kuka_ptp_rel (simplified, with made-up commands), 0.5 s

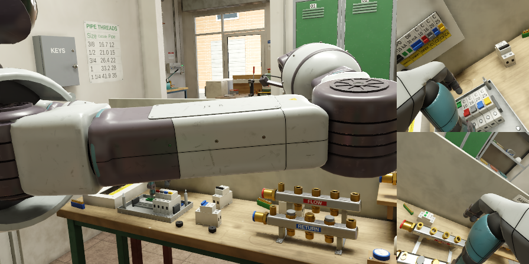R joints 113 58 -83 97 69 -71 41, 812 -330 1183, 0 -1 -100, 100 0 0, 119, tips 21 -14 152, 30 130 154, 6 130 155. L joints 112 52 -107 114 47 -69 87, 720 208 978, 0 -1 -100, -98 -21 0, 47, tips 21 -11 154, 21 -104 155, 8 -54 93. Torso joints 502. Base. Camera -168 -745 1421, 75 64 -19, 64 -77 -5

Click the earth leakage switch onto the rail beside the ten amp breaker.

R: PTP_REL {A1 -0.31, A2 -0.05, A3 -0.15, A4 -0.10, A5 -0.07, A6 0.20, A7 0.02}
L: PTP_REL {A1 0.92, A2 -1.36, A3 0.41, A4 -0.77, A5 3.95, A6 9.55, A7 -15.67}
L: GRIP(47.8)
SET_torso({t1 1.6})
